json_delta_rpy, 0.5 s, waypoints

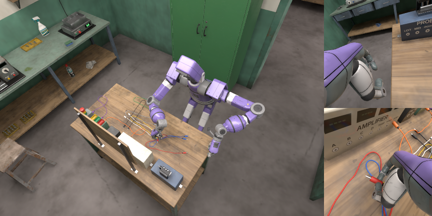R 541 -55 890, -3 34 -94, 38 -87 -33, 0, tips 18 36 105, 19 56 107, 7 45 62, -11 43 56. L 423 350 944, 10 -22 -97, -91 -42 0, 13, tips 17 -28 106, 17 -67 108, 6 -43 74, -10 -40 66. Base. Camera 1070 532 2427, -43 -40 -81, -60 80 -8

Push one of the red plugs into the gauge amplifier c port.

{"right": {"position": {"x": 20.9, "y": -45.1, "z": -3.5}, "rotation": {"roll": 4.0, "pitch": 2.2, "yaw": -19.6}, "thumb": {"thumb_x": 2.0, "thumb_y": 17.0, "thumb_z": -9.0}, "index": {"index_x": 4.0, "index_y": -17.0, "index_z": -12.0}, "middle": {"middle_x": 0.0, "middle_y": 0.0, "middle_z": -0.1}, "ring": {"ring_x": 0.0, "ring_y": 0.1, "ring_z": 0.0}}, "left": {"position": {"x": 0.0, "y": 0.3, "z": -0.2}, "thumb": {"thumb_x": 0.1, "thumb_y": -0.1, "thumb_z": 0.0}, "index": {"index_x": -0.6, "index_y": -0.4, "index_z": 0.3}, "middle": {"middle_x": 0.0, "middle_y": 0.0, "middle_z": 0.1}, "ring": {"ring_x": 0.0, "ring_y": 0.0, "ring_z": 0.1}}}
